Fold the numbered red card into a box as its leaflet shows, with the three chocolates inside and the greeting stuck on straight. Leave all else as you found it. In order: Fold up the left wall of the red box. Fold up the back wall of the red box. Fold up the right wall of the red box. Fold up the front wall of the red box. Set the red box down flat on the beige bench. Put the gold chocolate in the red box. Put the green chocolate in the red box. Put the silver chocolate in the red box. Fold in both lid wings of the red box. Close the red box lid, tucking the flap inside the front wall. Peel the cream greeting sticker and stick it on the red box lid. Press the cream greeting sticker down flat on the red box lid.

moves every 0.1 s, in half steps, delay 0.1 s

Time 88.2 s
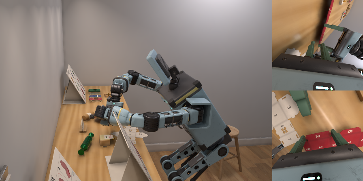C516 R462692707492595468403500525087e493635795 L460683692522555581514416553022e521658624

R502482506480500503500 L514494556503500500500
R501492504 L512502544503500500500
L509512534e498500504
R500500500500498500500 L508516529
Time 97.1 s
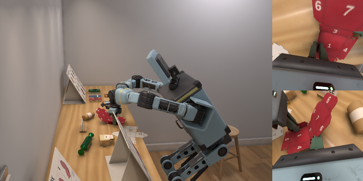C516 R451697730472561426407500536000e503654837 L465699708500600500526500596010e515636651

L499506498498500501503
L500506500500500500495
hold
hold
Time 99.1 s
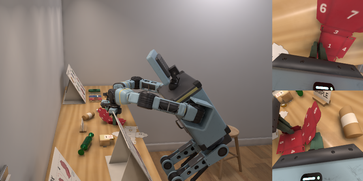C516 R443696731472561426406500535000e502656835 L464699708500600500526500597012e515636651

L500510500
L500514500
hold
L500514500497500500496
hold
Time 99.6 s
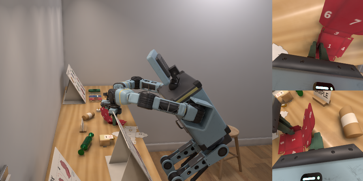C516 R444696731472561426406500535000e502656835 L464699708500600501526499597012e515636651

hold
R499502498 L499514496500500500500
L499514496500500500494
hold
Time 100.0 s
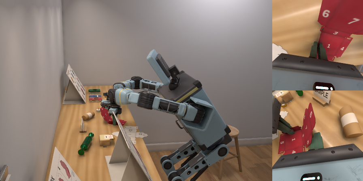C516 R444696732472561426406500535000e502656835 L465699709500600501526499597006e515636651

hold
hold
R507500497 L500512497
R516500495500502500500 L499510498
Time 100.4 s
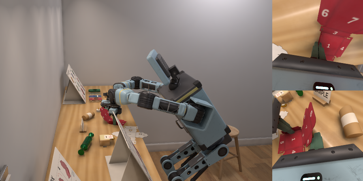C516 R444696731472561426406500535000e502656835 L465699709500600501526499596000e515636651

R523500494e506484508
R526500494 L500508500
R523502494
R519504495
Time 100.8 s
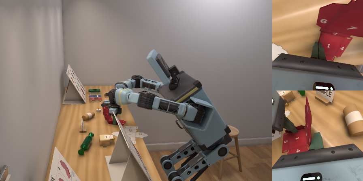C516 R449696730472561426407500536000e503653837 L465699709500600500526500596000e515636651

R516504495
R515504496
R515504496
R515506496
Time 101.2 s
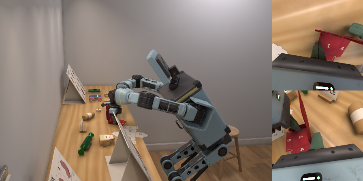C516 R453697729472561426407500536000e503653837 L465699709500600500526500596000e515636651

R515506496
R513504497
R510504497
R509504498502500499500
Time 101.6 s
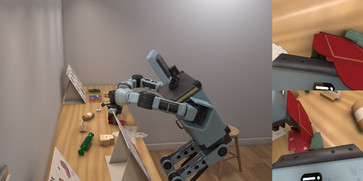C516 R456697728472561426407500536000e504652837 L465699709500600500526500596000e515636651

hold
hold
hold
R492498509 L500504500
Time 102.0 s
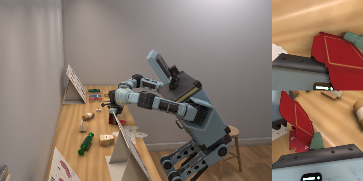C516 R457698728472562427407500536000e504652838 L465699709500600500526500596000e515636651

R483496521 L500500500
R488498530 L500490500
R501498533 L500480500
R506498536e521498527 L500472500
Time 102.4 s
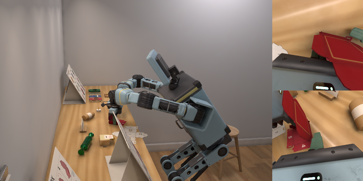C516 R455698732472562427407500536000e505653840 L465699709500600500526500596000e515635651

R507498538 L500466500
R507498531 L498466501
R511496520500502500500 L500466500
R529488497500506500500 L499468498
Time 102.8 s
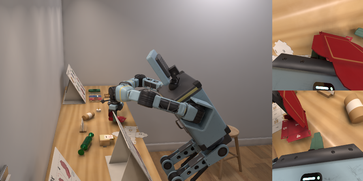C516 R457697740472562427407500536000e511653847 L465691709500600500526500596000e516632652

R549478478500510500500 L499468498
R557474469500514500500 L500474500
R556476471500514500500 L500482500
R533486481500508500500 L500492500
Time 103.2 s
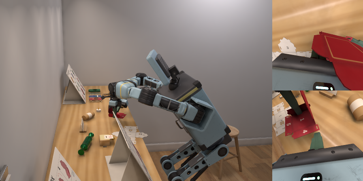C516 R465693736467562429409500542000e512650847 L464685709500600500526500597000e517630652

R512496493
hold
L500500500
hold
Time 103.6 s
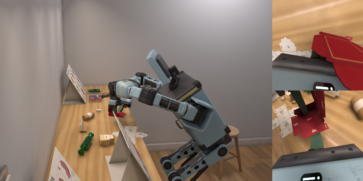C516 R470691734464562430411500546000e511649846 L465684709500600500526500596000e517629653

hold
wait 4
R503500500
hold
R500500500
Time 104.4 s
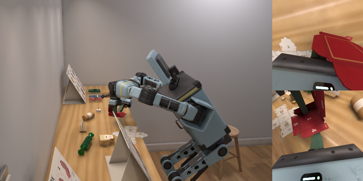C516 R470691734464562430411500546000e511649846 L465684709500600500526500596000e517629653

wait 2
R502494499
R502490496
R502484496
R501480494
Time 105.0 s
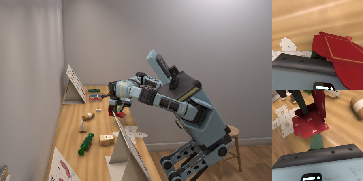C516 R470690734464562430411500546000e511648846 L465684709500600500526500596000e517629653

R501478494
R501480494e500482497
R499484493
R498488491
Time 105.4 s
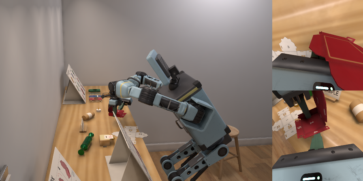C516 R470686733464562430411500546000e511646845 L465684709500600500526500596000e517629652

R497494490
R497496490
R497498493
R498498494
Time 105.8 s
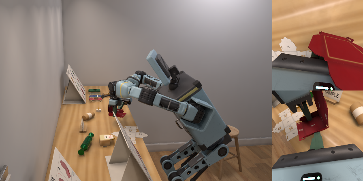C516 R470684731464562430411500546000e510645843 L464684709500600500526500596000e517629652

hold
hold
hold
R506506508
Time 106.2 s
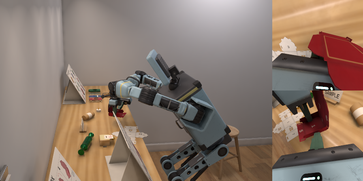C516 R470684730464562430411500545000e509645843 L464684709500600500526500597000e517629652

R515514516 L501500502500498500500
R518522519500498500500 L503500500500486500500
R519526518500496500500 L507500499500474500500
R520526512500494500500 L512500498499464498500
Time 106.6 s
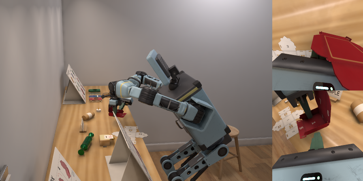C516 R473687733465562430410500545000e512648847 L465684709500600500519500598000e517629652

R519522508500492500500 L514500499499456498500e507482499
R522514492 L515498503500452500500
R521506478500496500500 L514498504500454500500
R517502471 L512500503500460500500
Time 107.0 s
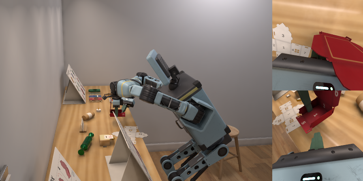C516 R477691734468561428409500541000e513649848 L468684709500600500490500600000e519626652

R514502473 L510500502500468500500
R509494482 L505500503500484500500
R502488493500498500500e497484493 Le498500504
R501482494 L501500504500498500500
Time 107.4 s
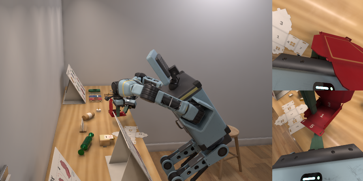C516 R479691729468562428408500540000e509649844 L470684709500600500468500595000e520624651

R499478496
R497478497 L500500503
R495478497
R493480498
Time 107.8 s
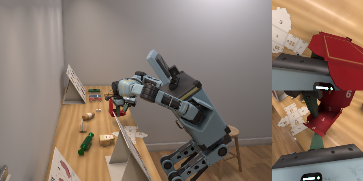C516 R479686728469562428408500539000e510646843 L470684709500600500467500594000e520624651

R493484498
R490488498
R490494498
R490496498
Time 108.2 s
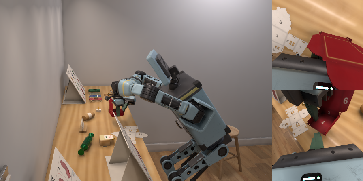C516 R478684728469562428408500539000e509645843 L470683710500600500467500594000e520624651

R490496498
hold
hold
R497498500
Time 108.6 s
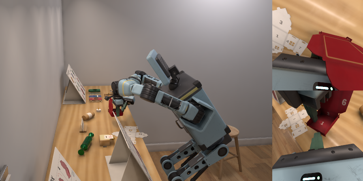C516 R477683727470562428408500539000e509644842 L469683709500600500466500594000e520624651

hold
R498496501
R502488512
R508476522 L503506500499508498500
R513462533 L492514496497526500500
R517452537e535486531 L477522490498548501500
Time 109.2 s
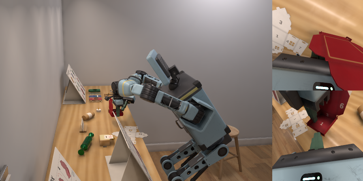C516 R478680731469562428408500539000e513644846 L470684709501600500471500596000e519625652

R519452543e542486536 L464536488501572502500
R520458551502500499500e541506539 L458546485501586502500
R517476563511500494500e538516538 L463544486500578500500
R514494578522500490500e535512531 L473540488500560500500
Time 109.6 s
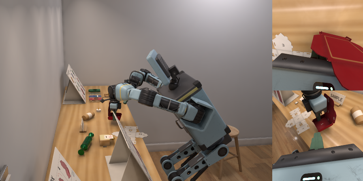C516 R481670739469562428408499539000e519643852 L463691707500600500517500598000e516632652

R511500594536500484500e525504518 L485530494500534500500
R509500603549500478500e508494504 L495520497
R504500604555500476500e491492492 L500514500
R502500596554500477500 L500510500
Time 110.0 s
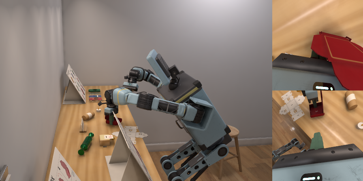C516 R484669762478584450408500540000e525644857 L459698705501600500545500589000e514638653

R500500574543500481500
R497500551532500485500 L500502500501500502510
R498502527519500492500 L500502500500500500509
R499500508 L500502500
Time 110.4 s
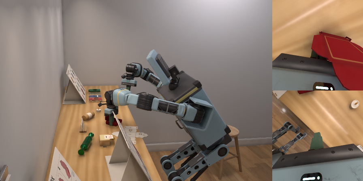C516 R484669776490596476408500539000e522641854 L459699705500600500545500589010e514638652

hold
L500500500500500500508
L500492500
L502482499
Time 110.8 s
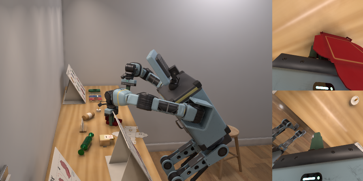C516 R484669777490597477408500539000e522641854 L459699705500600500545500590016e514638653

L503468497
L506454495
L512438480
L520430464
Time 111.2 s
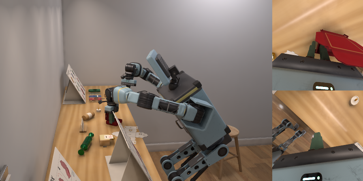C516 R484669777490597477408500539000e522641854 L460693705500600500545500590016e515635652

L521452453498510501500
L516484446495522504506
L510502438490540503500e519488457
L507504433484556505506
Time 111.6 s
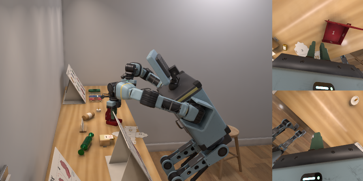C516 R484669777490597477408500539000e522641854 L464683695499600498552502586022e519630642

L508504430480570503500
L505504427476580502506
L501504425472588500500
L499504429469590497506
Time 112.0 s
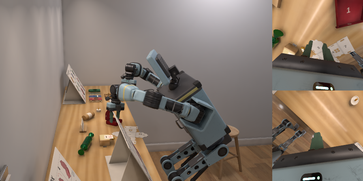C516 R484669777490597477408500539000e522641854 L465684680492599486586514548034e524628633

L500506433468586492500
L498506437467582491506e519494472
L497504446468572489500e518488481
L498502456473560488506e513494484
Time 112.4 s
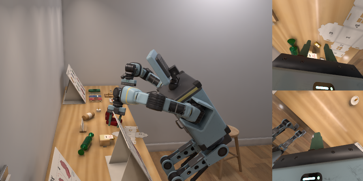C516 R484669777490597477408500539000e522641854 L465685665482594471597513482046e528628625

L499502470480544491500
L499502480487528493506
L500502490492512496500
hold
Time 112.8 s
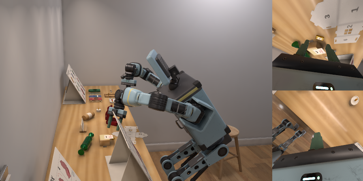C516 R484669777490597477408500539000e522641854 L465686657477590463585500447058e530627622

L500500500500500500500
hold
hold
hold
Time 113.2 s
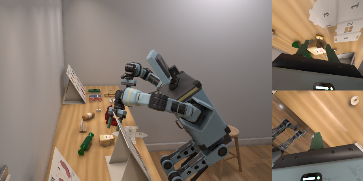C516 R484669777490597477408500539000e522641854 L465686657477590463585500447058e530627622

hold
L500534487500504500500
L500566477500508500497
L498562476
L496538485
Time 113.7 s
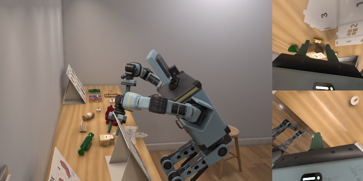C516 R484669776490597478408500539000e522641854 L465696653476590463583500444055e530632619

L497522493
L495514494
hold
L499504498500500500488
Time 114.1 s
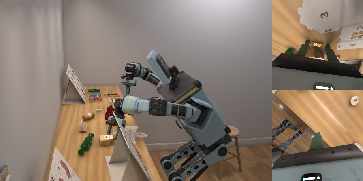C516 R484669777490597477408500539000e522641854 L464699652476590464583500444055e530634618

L499504498
hold
hold
L499504498500500500487
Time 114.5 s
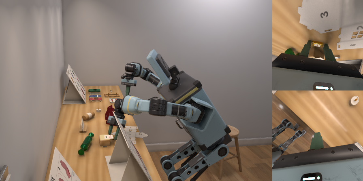C516 R484669777490597477408500539000e522641854 L464699652476590464583500444042e530634618

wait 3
L499502498
L499500498
L499496498
L500488500
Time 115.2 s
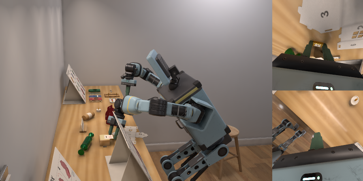C516 R484669777490597477408500539000e522641854 L464699652475590464583500444034e530634618

L500478500
R500500500 L500456500
L498438504500502500500e511466507
L497444525502514496500
